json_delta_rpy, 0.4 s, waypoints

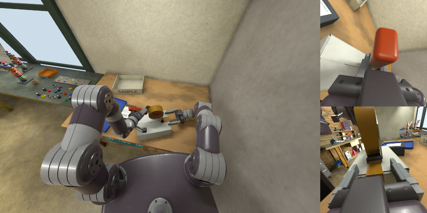R 451 -130 118, -8 100 -2, 100 8 0, 94. L 446 46 258, 78 -47 -42, 5 -62 78, 26. Base. Camera 15 -10 871, 60 -8 -80, -13 -99 0

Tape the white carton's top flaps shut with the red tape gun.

{"right": {"position": {"x": -0.9, "y": 0.0, "z": -5.4}, "rotation": {"roll": -1.0, "pitch": -0.1, "yaw": 0.0}}, "left": {"position": {"x": -4.0, "y": 69.8, "z": -13.0}, "rotation": {"roll": -2.7, "pitch": -0.1, "yaw": 0.4}, "grip": 0.00}, "base": {"forward": -0.1, "left": 0.0, "turn_left": 0.0}}
